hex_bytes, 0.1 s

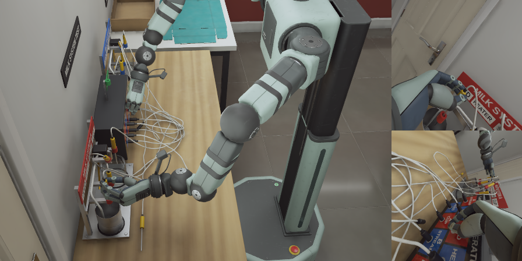R -216 940 1107, -34 94 0, 0 0 -100, 0, tips 14 36 103, 15 44 105, 6 37 55, -9 34 50. L -230 843 698, -91 2 41, 41 -1 91, 6, tips 14 -30 104, 22 -48 105, 7 -49 105, -9 -35 49. Base. Camera 1039, 1 68 73, 100 -1 0

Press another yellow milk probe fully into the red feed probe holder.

800800800800800800FEC8008008008008008008008008008048017E87D28057F7800800800FFF8037DD7DC7FB8187E98038177EC800800800800800800
